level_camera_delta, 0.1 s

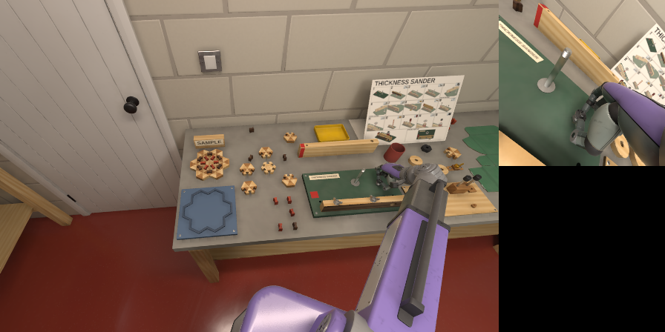R 538 797 520, 1 100 0, -15 0 99, 1, tips 18 32 104, 19 63 104, 7 33 70, -8 29 65, -17 31 57. Base. Camera 831, 0 80 61, 100 0 0

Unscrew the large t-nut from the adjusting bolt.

R499503503500444501499t500503498i501495499m500500500r500500498l501500502 B500500500
